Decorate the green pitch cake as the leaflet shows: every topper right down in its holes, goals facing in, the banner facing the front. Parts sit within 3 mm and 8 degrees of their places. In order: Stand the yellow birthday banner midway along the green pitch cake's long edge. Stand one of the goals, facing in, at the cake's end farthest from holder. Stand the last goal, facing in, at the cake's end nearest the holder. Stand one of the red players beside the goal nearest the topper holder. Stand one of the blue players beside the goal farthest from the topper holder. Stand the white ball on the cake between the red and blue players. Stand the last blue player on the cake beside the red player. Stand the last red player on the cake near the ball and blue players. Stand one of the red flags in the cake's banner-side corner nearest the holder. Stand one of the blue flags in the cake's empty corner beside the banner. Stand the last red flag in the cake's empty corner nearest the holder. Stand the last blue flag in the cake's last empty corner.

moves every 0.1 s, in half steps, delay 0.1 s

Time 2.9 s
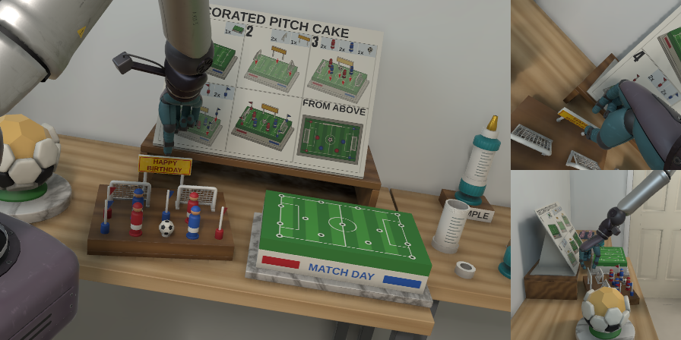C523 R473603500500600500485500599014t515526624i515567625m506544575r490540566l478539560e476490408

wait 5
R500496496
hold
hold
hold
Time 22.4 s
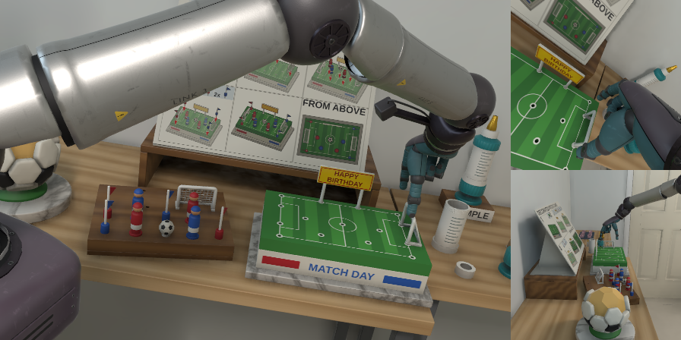C523 R573594470501600501522499598061t515495624i515599625m507543572r490540563l479540557e508508388

R362480525500554500500r500500502l500500502
R360492524498554501500r500500502
R358498525499556503500
R360502524501556502500m500500501r500500501l501500501
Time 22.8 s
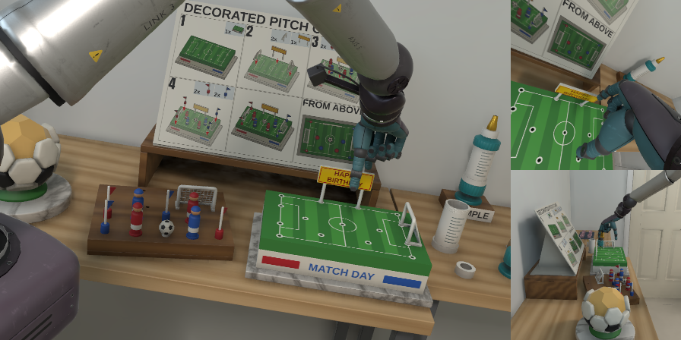C523 R550592474501600500551500586061t515495624i515599625m507544574r490540565l478540558e488490396

R364504524500554500500e336458593
R369506524500552500500l500499501e329478592
R371510525500550500500e323496589
R371514525500552500500e320514584
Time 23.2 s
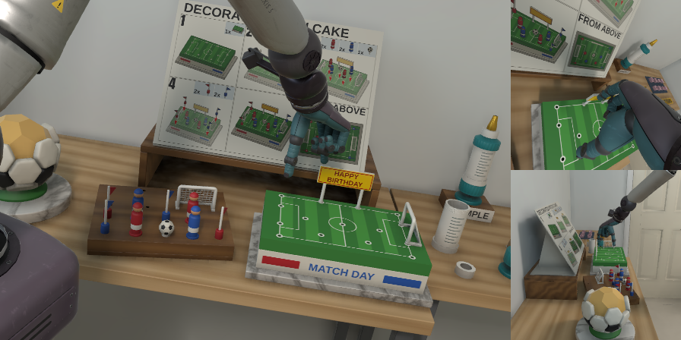C523 R531593478500600500572499569061t515495624i515599625m507544574r490540566l479539559e460485410

R370518526498552501500
R367524525498554501500l501500500
R368532527498556501500
R370544526499556498500
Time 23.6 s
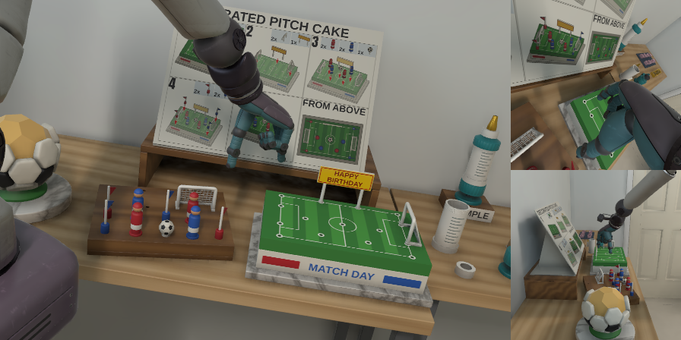C523 R506597482499600500591500541061t515495624i515599625m507544574r490540566l479539560e430491421

R391554523499550498500
R421562515500540500500
R456552507500526500500
hold
